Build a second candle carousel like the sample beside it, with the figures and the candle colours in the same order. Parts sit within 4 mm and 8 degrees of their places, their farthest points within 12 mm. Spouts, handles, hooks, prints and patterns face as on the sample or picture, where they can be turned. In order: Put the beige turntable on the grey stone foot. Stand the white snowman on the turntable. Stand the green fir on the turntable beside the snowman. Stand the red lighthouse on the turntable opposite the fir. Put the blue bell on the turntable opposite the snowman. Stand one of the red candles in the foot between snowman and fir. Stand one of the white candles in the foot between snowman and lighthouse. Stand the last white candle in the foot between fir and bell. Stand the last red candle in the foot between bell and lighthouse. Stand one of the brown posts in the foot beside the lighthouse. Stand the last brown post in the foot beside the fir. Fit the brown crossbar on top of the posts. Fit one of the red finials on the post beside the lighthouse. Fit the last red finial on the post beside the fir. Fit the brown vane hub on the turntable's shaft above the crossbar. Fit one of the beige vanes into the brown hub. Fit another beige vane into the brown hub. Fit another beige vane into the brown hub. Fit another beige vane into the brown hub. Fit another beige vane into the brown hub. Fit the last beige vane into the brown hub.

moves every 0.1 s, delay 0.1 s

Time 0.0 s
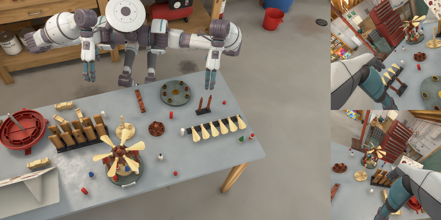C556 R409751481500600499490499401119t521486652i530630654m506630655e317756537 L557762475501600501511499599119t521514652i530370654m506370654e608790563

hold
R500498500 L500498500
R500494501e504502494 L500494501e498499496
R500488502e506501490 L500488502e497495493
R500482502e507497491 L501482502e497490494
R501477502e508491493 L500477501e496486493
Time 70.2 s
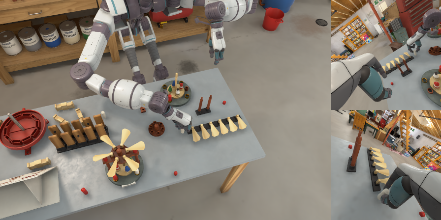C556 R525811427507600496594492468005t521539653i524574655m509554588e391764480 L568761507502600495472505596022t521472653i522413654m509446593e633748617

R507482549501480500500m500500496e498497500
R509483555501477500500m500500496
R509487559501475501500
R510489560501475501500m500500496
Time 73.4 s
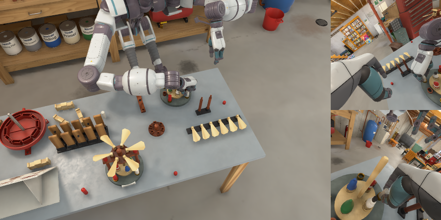C556 R535811488507600502585493551005t521540653i525574655m509556579e399770479 L567761508502600495472505596022t521472653i522413654m509446593e633748617

R500501500
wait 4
R500501500t501511497i501489496
R500500500t499500500i500499500
Rt500499500i500501500
hold
Rt501500500i500501500
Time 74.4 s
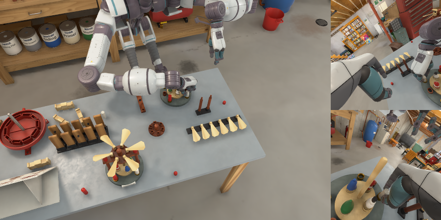C556 R535811488506600502585493552008t520538653i524576655m509556579e399770479 L568761508502600495472505596022t521472653i522413654m509446593e633748617

R500498499t500499500
R500488499t500495500i499505500m500500501
R498476499500501500500t501491500i499511499m500501504
R491472498500503500500t501489500i498514499m500498508e490484499
R481476496500505500500t500493500i498509500m500498510e479484501
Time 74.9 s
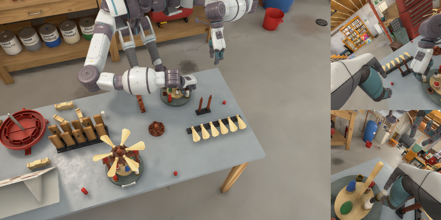C556 R535807487507600502586493551014t521534653i524580655m509556580e399768479 L568761507502600495472505596022t521472653i522413654m509446593e633748617

R465483491500509500500t500497500m500498509e461488506
R451487487501513500500m500500506e446491512
R441491484501516500500e433492519
R437493484500517500500e431491524
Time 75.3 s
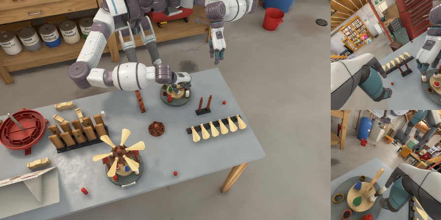C556 R522799484507600501591493541025t521527653i522590655m509554591e385763481 L568761507501600495472505596022t521472653i522413654m509446593e633748617

R435496484500517500500m500500501e431491529
R435498484500517500500e435492533
R435499483501517501500e436492537
R435500483501517501500e440491540
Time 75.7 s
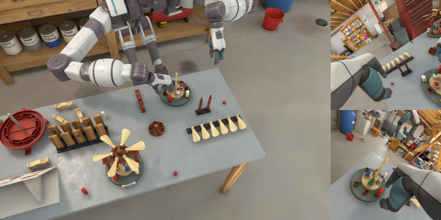C556 R496797478508600500598492518025t521527653i522590655m509554592e357759493 L568761508501600495472505596022t521472653i522413654m509446593e633748617

R435501483501517500500e444489543
R436503484500518500500e447488546
R435504483500518501500
R436505484500517501500
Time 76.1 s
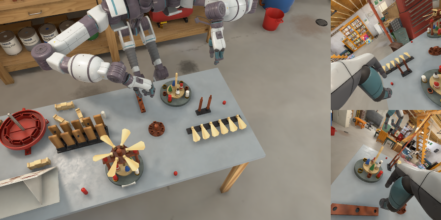C556 R469797471508600499599492493025t521527653i522590655m509554593e334755510 L568761507501600495472505596022t521472653i522413654m509446593e633748617

R436507483500517501500
R436509483500517500500
R436511483500517500500
R438511484500517500500
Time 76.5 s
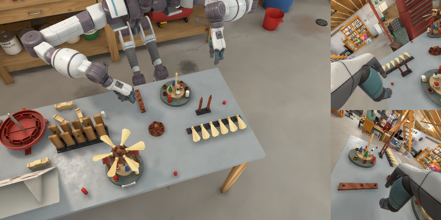C556 R443800464507600497595492469025t521527653i522590655m509554593e317750530 L568761508501600495472505596022t521472653i522413654m509446593e633748617

R443512486500516501500
R450511487500514501500e483491532
R459510489500511501500
R468508491500508500500
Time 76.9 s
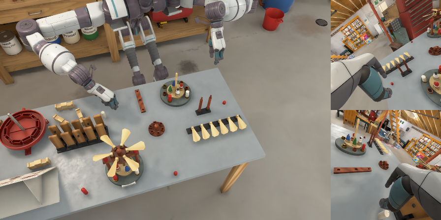C556 R420804458506600496586492449025t521527653i522590655m509554593e308745547 L568761508501600495472505596022t521472653i522413654m509446593e633748617

R478507494500506500500
R486504496500504500500
R493501498
hold
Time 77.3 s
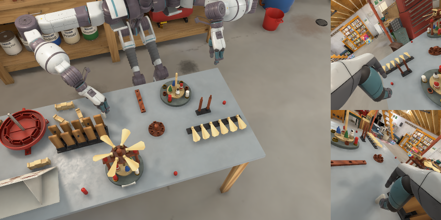C556 R409807455506600496580492441025t521527653i522590655m509554593e306743553 L568761508502600495472505596022t521472653i522413654m509446593e633748617

R500500500
hold
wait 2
R500505499t500503500i500496500
R500510498t500505500i501494500
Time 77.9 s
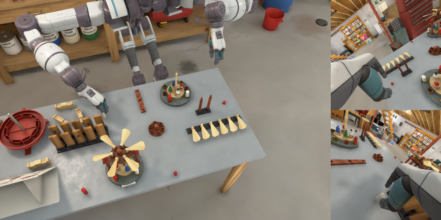C556 R409807455506600495580492441025t521527653i522590655m509554593e306743553 L568761508502600495472505596022t521472653i522413654m509446593e633748617

R500515498i501494500
R500517499t500504500i501494500
R500517500t500503500i500495500
R500513500t500503500i500495500
